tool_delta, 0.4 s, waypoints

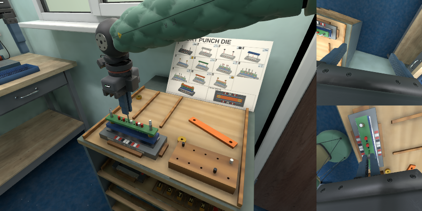R -107 288 407, 0 100 0, 45 0 89, 7. L -430 107 473, 0 100 0, -93 0 37, 110. Base. Camera 431, -2 56 83, 100 3 0

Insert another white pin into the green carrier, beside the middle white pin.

R500500509500500500493 L500500500 B500500500
